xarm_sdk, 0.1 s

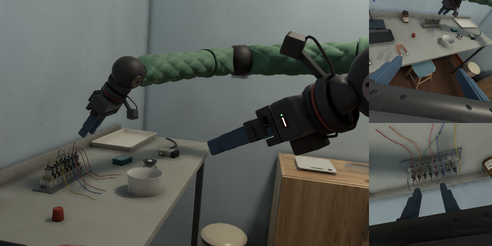R 1007 -20 155, 56 -6 -83, 9 100 -1, 38. L 591 381 263, 67 -57 -48, -62 -78 8, 110. Camera 618 873 366, 12 -98 -18, -99 -14 7
right.set_servo_cartesian([1007.1, -20.1, 154.7, -179.3, 34.0, 175.3])
right.set_gripper_position(295)
left.set_servo_cartesian([591.3, 380.6, 262.5, 170.7, -61.0, -30.0])
left.set_gripper_position(850)

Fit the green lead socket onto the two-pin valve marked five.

right.set_servo_cartesian([1002.1, -18.8, 162.1, -179.2, 33.8, 175.4])
left.set_servo_cartesian([591.4, 380.5, 262.5, 170.9, -61.0, -30.2])
